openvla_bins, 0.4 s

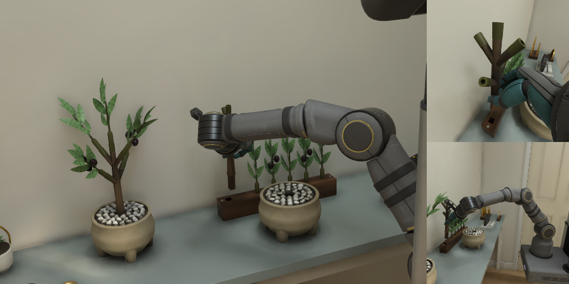R 40 27 1468, -27 45 85, 88 -23 40, 11, tips 13 28 104, 18 50 105, 4 53 105. Base. Camera 728, -7 -93 -36

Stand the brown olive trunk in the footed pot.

172 105 85 124 131 126 0 128 127 129 128 129 129 128 129 128 128 128 128
